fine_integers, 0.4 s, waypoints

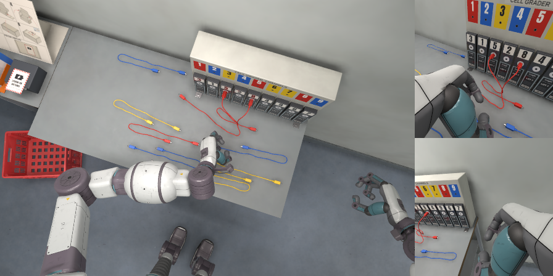R 652 -404 263, -8 59 -80, 100 5 -7, 13, tips 24 34 133, 26 82 135, 9 54 93. L 616 62 137, 33 -44 -84, -64 -75 14, 13, tips 24 -35 133, 26 -82 135, 9 -54 93. Base. Camera 463 57 1286, 14 7 -99, 43 -90 -1
65219,-40410,26284,-18031,-18567,-5224,1338,2425,3428,13290,2591,8175,13511,868,5437,9261,61565,6209,13664,25871,-8884,6779,1294,2405,-3462,13323,2575,-8175,13524,876,-5417,9287,0,0,0

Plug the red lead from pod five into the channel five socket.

65251,-40401,26286,-18030,-18564,-5225,1334,2432,3376,13300,2593,8176,13506,870,5428,9191,67940,3220,9426,24230,-12560,7861,1330,2402,-3387,13338,2566,-8190,13489,798,-5471,9250,-5,2,0
